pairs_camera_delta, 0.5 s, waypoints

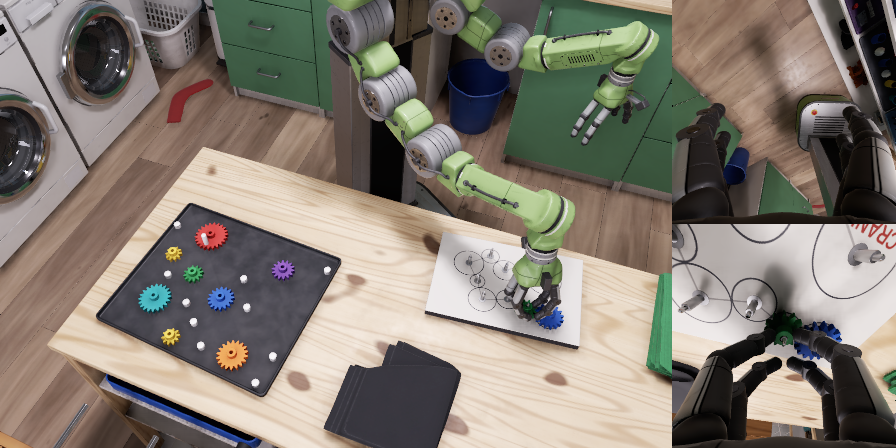R 417 183 1239, 6 80 59, 100 -9 3, 17, tips 19 -15 146, 18 17 146, -18 10 145, -18 -10 145. L 697 -258 1518, 4 62 78, -85 43 -30, 126, tips 18 74 147, 18 -74 147, -18 -74 147, -18 74 147. Base. Camera 1148, -4 -62 -78

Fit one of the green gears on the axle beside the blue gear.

R: position x=-1 y=-4 z=-5 rotation rx=+0.0 ry=-0.1 rz=+0.1 grip=+5 thumb thumb_x=+0 thumb_y=-3 thumb_z=+0 index index_x=+0 index_y=+3 index_z=+0 middle middle_x=+0 middle_y=+3 middle_z=+0 ring ring_x=+0 ring_y=-3 ring_z=+0 | L: position x=+0 y=+0 z=+0 | base forward=+0 left=+0 turn_left=+0.0
